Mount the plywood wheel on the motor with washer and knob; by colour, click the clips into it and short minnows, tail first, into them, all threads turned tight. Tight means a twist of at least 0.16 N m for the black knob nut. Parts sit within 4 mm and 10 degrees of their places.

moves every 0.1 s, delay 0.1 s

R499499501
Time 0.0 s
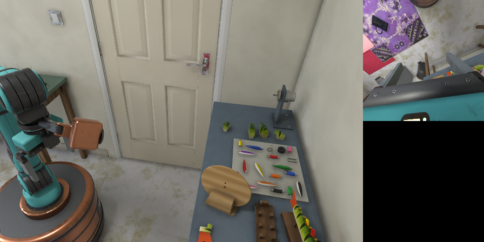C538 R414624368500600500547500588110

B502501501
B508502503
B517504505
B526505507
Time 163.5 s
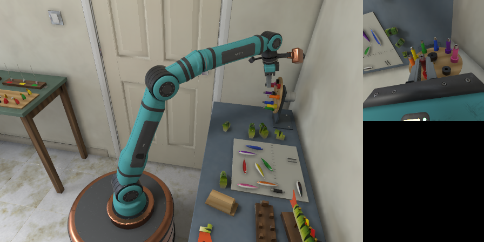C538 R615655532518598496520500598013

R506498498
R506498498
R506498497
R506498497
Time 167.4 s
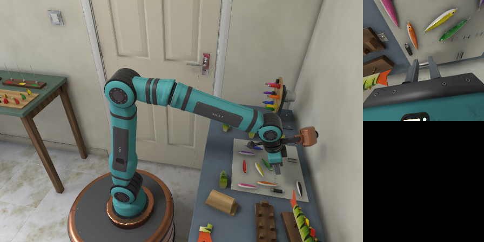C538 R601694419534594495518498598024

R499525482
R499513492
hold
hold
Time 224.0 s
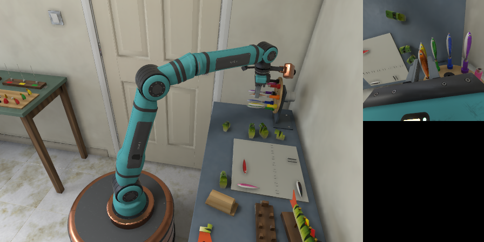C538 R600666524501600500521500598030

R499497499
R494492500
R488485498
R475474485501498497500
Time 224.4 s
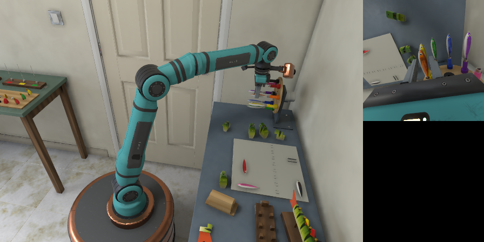C538 R599665525501600500521500598030

R464466467502496495500
R459472444502495494500
R461485428
R471507419500500499500
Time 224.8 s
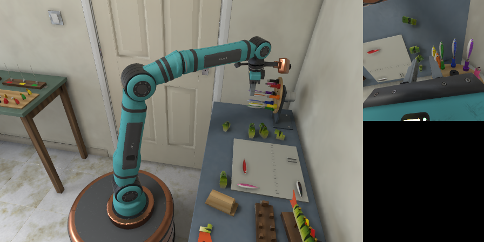C538 R588656513506600502517498599030

R478522417499502501500
R483532418498504503500
R485535418498505504500
R485536418498506504500
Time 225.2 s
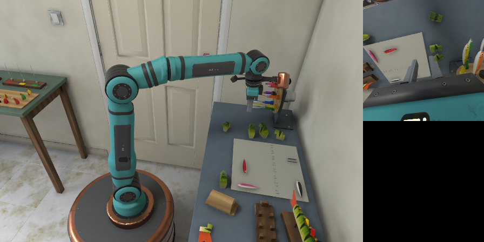C538 R581663486504600501519498598030

R486536417499507504500
R485536417499507504500
R486537417499507504500
R486540415499505503500
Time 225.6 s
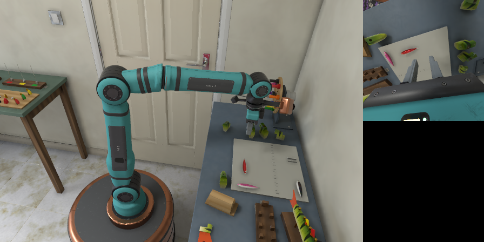C538 R577675459500600500526500597030

R485543412
R485549411500497500500
R485553415500492499500
R489552434499491498500
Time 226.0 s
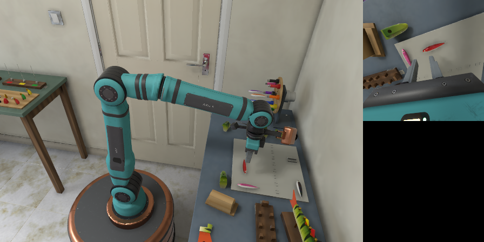C538 R572690431498600501528500596030

R492545456499493498500
R496530477
R498516490499498499500
hold
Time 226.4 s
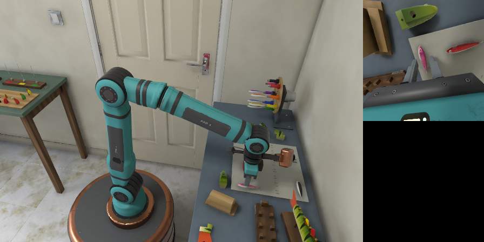C538 R570704416500600501520499598030

hold
hold
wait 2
R499506501500500500505
R499513501
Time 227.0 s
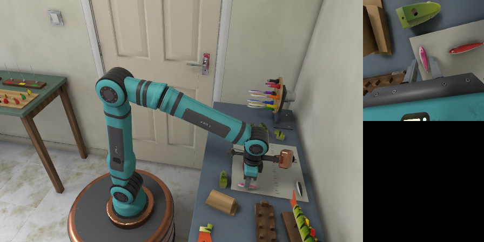C538 R570705416500600500520500598030

R499518501
R500516500
R500510500
R499505500
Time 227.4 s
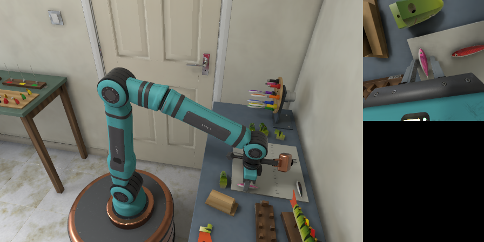C538 R570710416500600500520500598035

hold
hold
hold
R499499500500500500466
hold
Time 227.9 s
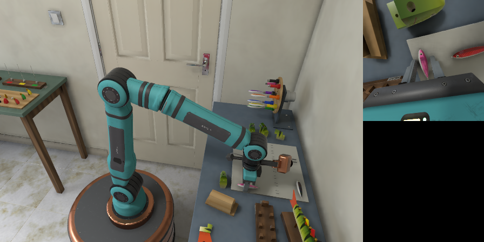C538 R570711416500600500520500598035

hold
hold
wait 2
R500492501
R500484503
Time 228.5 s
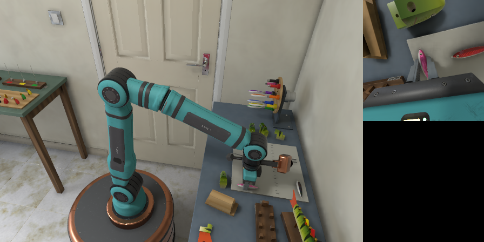C538 R570711416500600500520500598018

R500475513500498499500
R501471526500495499500
R503471546500491498500
R504474563500489498500
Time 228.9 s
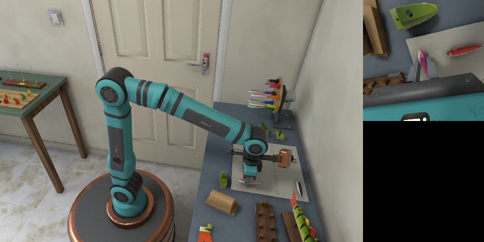C538 R570705420501600500518500598018

R505477576500486497500
R505478583500485496500
R505478586500484496500
R506478588501485496500
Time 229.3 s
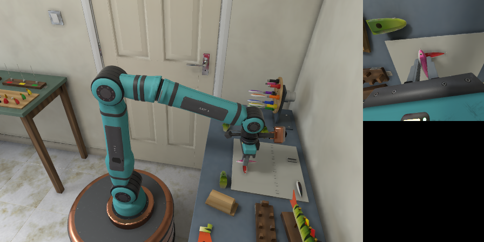C538 R572697442503600499503501600018

R506477588501485496500
R506477588502485496500
R505477588502485496500
R506477588502485497500
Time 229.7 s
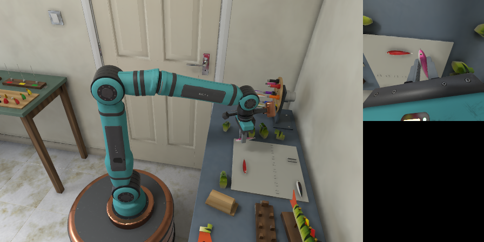C538 R574690470508600500486501599018

R506477588502486497500
R507477589502487497500
R511476590503493498500
R516475590503500501500
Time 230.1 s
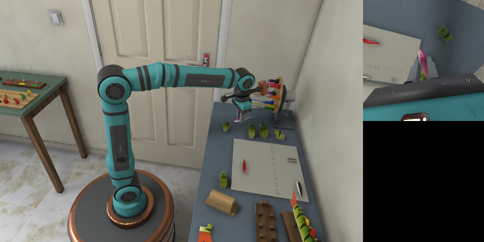C538 R576683499511599502470501595018

R523476588502510504500
R530476586501519506500
R534476583500526507500
R536476579499530507500
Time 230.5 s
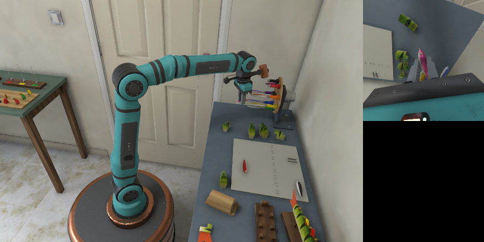C538 R583675528509600504477499597018

R536478570499530506500
R535481559499526505500
R532486541499519503500
R527491524499512501500
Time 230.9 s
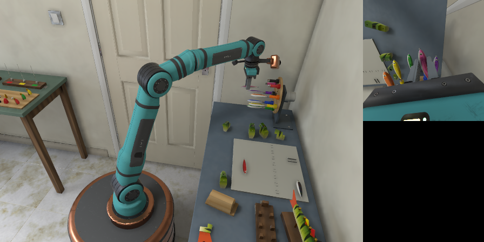C538 R595668553502600501509499600018

R518495510500507500500
R509497503500503500500
hold
hold
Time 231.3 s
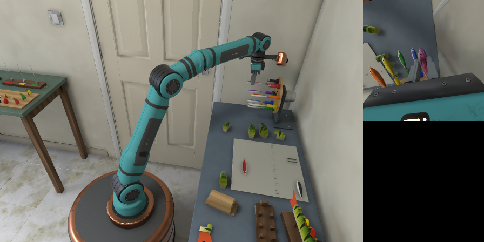C538 R602666559501600500520500598018

hold
hold
R500499499
R502499499
R504499498
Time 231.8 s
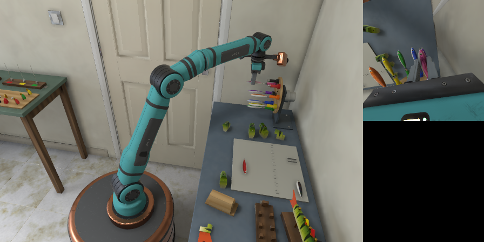C538 R603666559501600500520500598018

R506498498
R506498498
R506498498
R506498497
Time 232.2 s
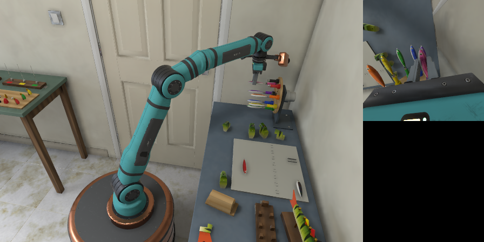C538 R605666559501600500520500598018

R506498497
R506498497
hold
R502499499
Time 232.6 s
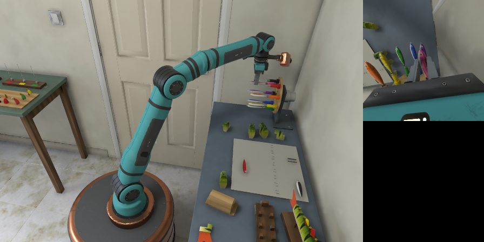C538 R607666558500600500520500598018

R499499500
R497500500
R496499500
R496499500
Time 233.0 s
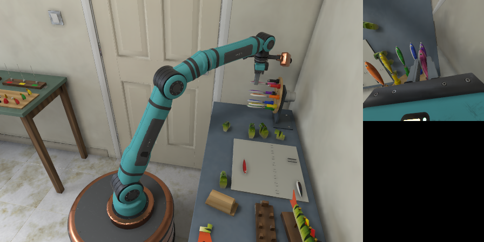C538 R607666558501600499520500598018

hold
hold
R499498500500500500512
hold
R500499499
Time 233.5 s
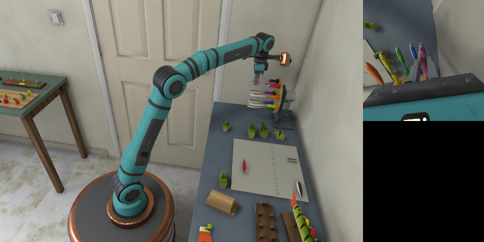C538 R606666558501600499520501598021

R499498499
R495492499
R489485498
R481473486501500499500
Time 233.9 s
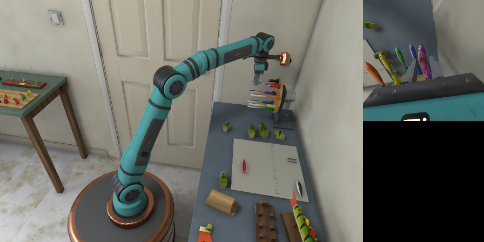C538 R606666558501600499520501598030

R475464469501499498500
R472465445501493498500
R472476426501486498500
R475497416500476499500
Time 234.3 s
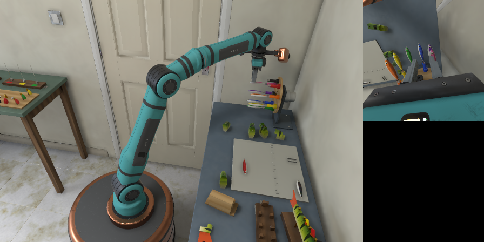C538 R600657550502600500518500598030

R477516413499468500500
R479530415498463501500
R480536417498461502500
R480537418498461502500
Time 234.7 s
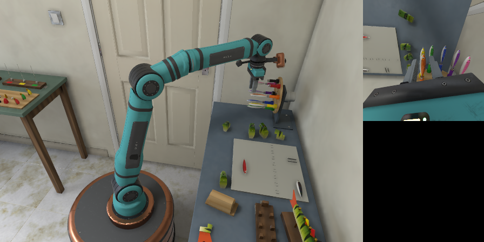C538 R592659523502600501486500599030

R481538418499461501500
R481538418499462501500
R481538417500462501500
R481538418500463501500
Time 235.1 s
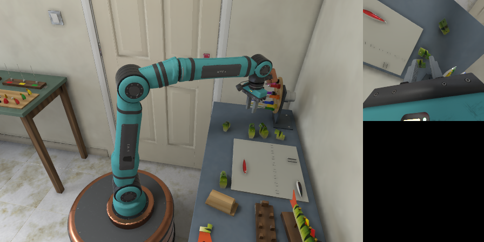C538 R586672496501600500445501583030

R481538418500463501500
R481538418499463500500
R481538419499464500500
R482538424499467500500
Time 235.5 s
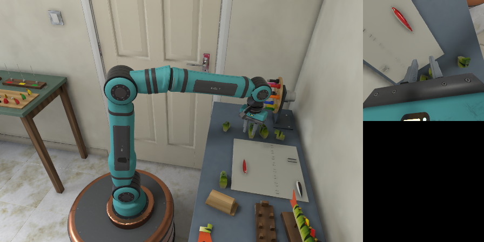C538 R581685469500600500415500553030

R484538432500471500500
R488538449500478500500
R492535466500486500500
R496524482499493500500
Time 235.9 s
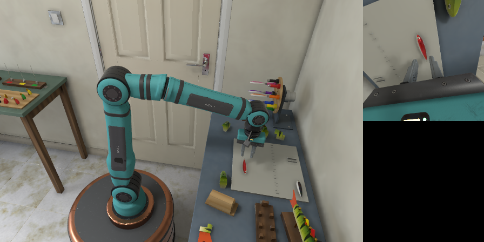C538 R575698446500600501402500521030

hold
R499503498499499500500
hold
hold
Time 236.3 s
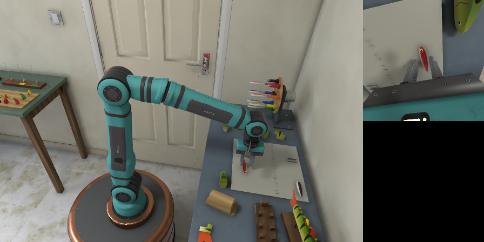C538 R575705441500600500401500515030

hold
R500506500500500500505
R500513500
R500518500
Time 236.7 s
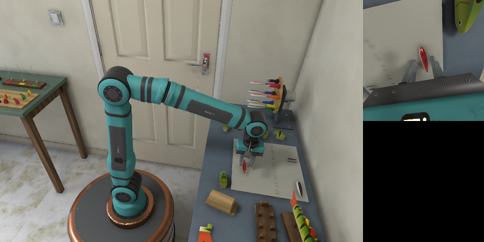C538 R575706441500600500401500514035

R499517500
hold
R499505500
hold
